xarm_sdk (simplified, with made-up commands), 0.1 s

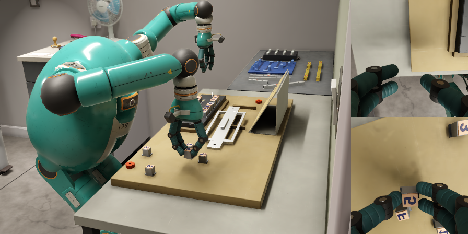R 482 -304 81, 0 0 -100, -97 24 0, 17, tips 0 -17 145, 12 16 147, -12 17 146. L 339 347 138, 1 0 -100, -10 -99 0, 27, tips 0 22 145, 12 -22 146, -12 -22 146. Base. Camera 806 -1202 539, -34 87 -36, 94 35 -6
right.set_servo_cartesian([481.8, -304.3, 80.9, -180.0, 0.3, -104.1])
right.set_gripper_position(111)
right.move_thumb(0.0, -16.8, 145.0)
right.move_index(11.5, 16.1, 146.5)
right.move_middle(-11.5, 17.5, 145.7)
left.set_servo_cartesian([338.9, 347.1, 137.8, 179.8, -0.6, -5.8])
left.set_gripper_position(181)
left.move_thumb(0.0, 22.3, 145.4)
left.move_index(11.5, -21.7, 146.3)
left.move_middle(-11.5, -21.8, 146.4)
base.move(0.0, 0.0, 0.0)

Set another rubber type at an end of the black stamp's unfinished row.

right.set_servo_cartesian([473.7, -267.5, 108.9, -180.0, 0.8, -102.6])
right.set_gripper_position(10)
right.move_thumb(0.0, -14.3, 144.3)
right.move_index(11.5, 13.2, 146.0)
right.move_middle(-11.5, 15.6, 145.3)
left.set_servo_cartesian([338.8, 347.4, 137.5, 179.8, -0.6, -5.8])
left.set_gripper_position(183)
left.move_thumb(0.0, 21.8, 145.4)
left.move_index(11.5, -21.8, 146.3)
left.move_middle(-11.5, -21.9, 146.3)
base.move(-0.1, 0.1, 0.0)
